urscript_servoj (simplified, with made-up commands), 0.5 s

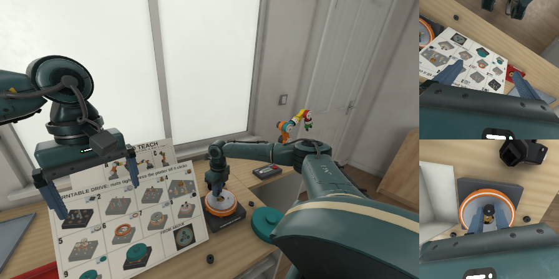R joints 78 69 -90 85 86 -79 -168, 465 -444 92, 0 0 -100, 9 -100 0, 24. L joints 110 2 -82 78 -72 102 -100, 412 -65 356, 0 0 -100, 0 100 0, 110. Torso joints 393. Base. Camera 98 -62 576, 68 -62 -40, -67 -74 0
right: servoj([1.3575, 1.1972, -1.5645, 1.4885, 1.5067, -1.3763, -2.9304])
right: rq_move(199)
left: servoj([1.9209, 0.0341, -1.4376, 1.3684, -1.2508, 1.7746, -1.7491])
left: rq_move(0)
set_torso([0.393])
set_base([0.000, 0.000, 0.0000])

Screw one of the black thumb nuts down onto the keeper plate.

right: servoj([1.3425, 1.1996, -1.5450, 1.4888, 1.5045, -1.3770, -2.6197])
right: rq_move(211)
